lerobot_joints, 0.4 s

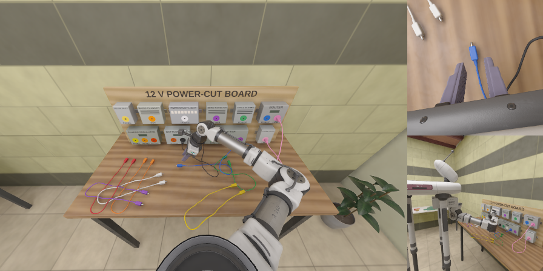R joints 50 78 -87 104 98 -72 -42, 730 134 882, -2 51 -86, 100 5 1, 27. Torso joints 640. Base. Camera 255 5 1441, 76 4 -65, 6 -100 0
{"j1.pos": 49.9, "j2.pos": 77.8, "j3.pos": -87.2, "j4.pos": 104.4, "j5.pos": 98.2, "j6.pos": -72.1, "j7.pos": -41.7, "grip.pos": 25, "t1.pos": 640.3, "forward.pos": 0.0, "left.pos": 0.0, "turn_left.pos": 0.0}

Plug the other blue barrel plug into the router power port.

{"j1.pos": 49.2, "j2.pos": 77.4, "j3.pos": -87.4, "j4.pos": 104.4, "j5.pos": 97.7, "j6.pos": -71.8, "j7.pos": -41.3, "grip.pos": 25, "t1.pos": 640.3, "forward.pos": 0.2, "left.pos": 0.0, "turn_left.pos": 0.0}
